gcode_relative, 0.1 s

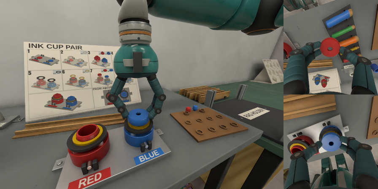R 384 -110 89, 1 -2 -100, -29 -96 2, 44, tips 0 -31 145, 12 30 146, -12 31 146. L 395 241 121, 0 1 -100, 32 95 1, 45, tips 0 30 145, 12 -32 146, -12 -31 146. Base. Head -23 20. Camera 193 -37 209, 86 -37 -34, -40 -92 0

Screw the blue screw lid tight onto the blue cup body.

T1 G91 G1 X0.4 Y-0.1 Z0.8 A0.0 B-0.6 C-12.6 S29.2
T2 G91 G1 X0.0 Y0.0 Z0.0 A0.0 B0.0 C0.0 S30.3
